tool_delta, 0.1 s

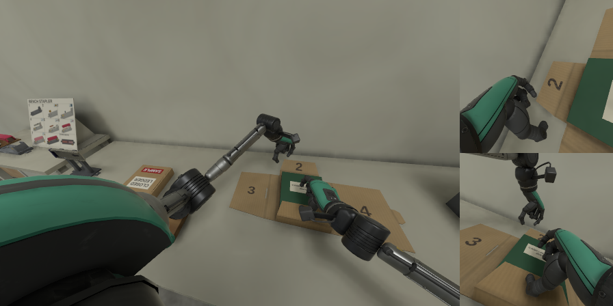R 200 439 330, -22 85 49, 27 -43 86, 41, tips 15 9 114, 15 85 118, 6 43 75, -10 40 66, -22 40 60. L 197 436 532, -4 100 -1, -82 -4 -57, 37, tips 15 -9 117, 17 -77 118, 6 -44 75, -10 -40 66, -22 -39 60. Base. Camera 494, -5 59 81, 100 9 0

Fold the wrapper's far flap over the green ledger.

R496497507499500499508t495492500i500500500m500500500r500500500l501500500 L491481530500501500503t500500500i498493501m500500500l500500500 B500500500
